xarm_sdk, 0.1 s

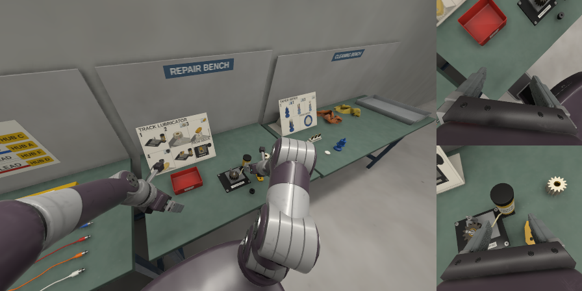R 427 -426 91, 66 -13 -74, -18 -98 1, 78. L 327 25 225, 19 -34 -92, -80 -59 6, 94. Base. Camera 17 -35 734, 68 -30 -67, -40 -92 0
right.set_servo_cartesian([426.8, -425.6, 91.3, 179.1, -42.1, -9.5])
right.set_gripper_position(708)
left.set_servo_cartesian([326.5, 25.5, 224.7, 176.5, -22.9, -52.1])
left.set_gripper_position(850)
base.move(0.0, 0.0, 0.0)

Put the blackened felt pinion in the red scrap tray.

right.set_servo_cartesian([441.2, -373.2, 107.5, 179.5, -41.2, -3.3])
left.set_servo_cartesian([326.4, 25.3, 224.8, 176.5, -23.0, -52.1])
